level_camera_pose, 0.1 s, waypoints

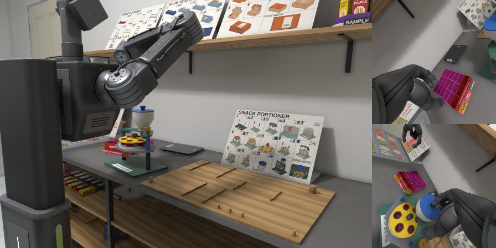R -240 74 1211, 1 100 1, 17 -1 99, 56, tips 13 5 105, 18 74 106, 3 74 105, -11 74 102, -23 75 91. L -447 89 1483, 0 100 0, -81 0 -59, 32, tips 12 -17 105, 20 -62 106, 5 -61 105, -8 -34 55, -18 -33 50. Base. Camera 420, 0 16 99, 100 -1 0
R440518553501600501517499599056t500500500i500500500m500500500r500500500l500500500 L388522621500600500419500441032t500500500i500500500m500500500r500500500l500500500 B500500500

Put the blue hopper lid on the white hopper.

done
